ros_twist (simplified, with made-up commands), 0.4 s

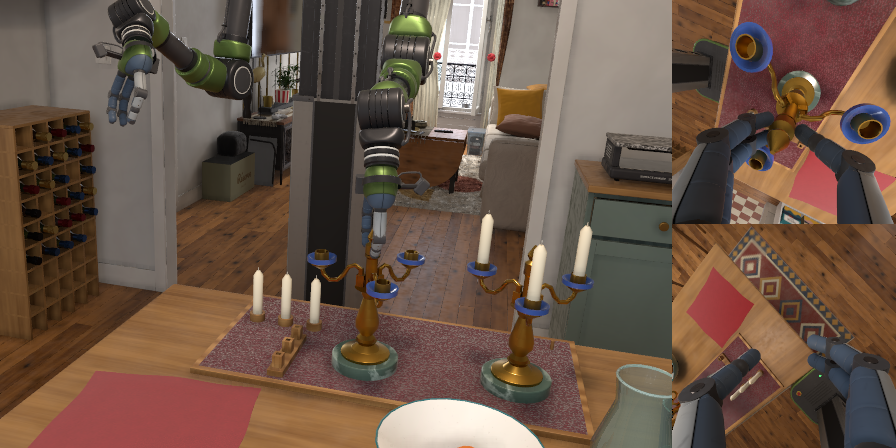R 539 -319 417, 34 -7 -94, -64 -75 -17, 51, tips 0 -35 145, 12 33 146, -12 33 146. L 672 213 251, -19 -4 -98, 95 24 -20, 23, tips 0 20 144, 12 -19 147, -12 -19 147. Base. Camera 1792 324 632, -94 -15 -30, -18 98 6

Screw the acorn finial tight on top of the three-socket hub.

right_twist: {linear: {x: 0.000, y: 0.000, z: 0.000}, angular: {x: 0.00, y: 0.00, z: 0.00}}
right_gripper: {position: 0.051}
right_thumb: {thumb_x: 0.000, thumb_y: 0.000, thumb_z: 0.000}
right_index: {index_x: 0.000, index_y: 0.000, index_z: 0.000}
right_middle: {middle_x: 0.000, middle_y: 0.000, middle_z: 0.000}
left_twist: {linear: {x: -0.003, y: 0.001, z: 0.000}, angular: {x: -0.01, y: 0.00, z: 1.72}}
left_gripper: {position: 0.035}
left_thumb: {thumb_x: 0.000, thumb_y: 0.012, thumb_z: 0.003}
left_index: {index_x: 0.000, index_y: -0.014, index_z: 0.000}
left_middle: {middle_x: 0.000, middle_y: -0.015, middle_z: 0.000}
cmd_vel: {linear: {x: 0.000, y: 0.000}, angular: {z: 0.000}}
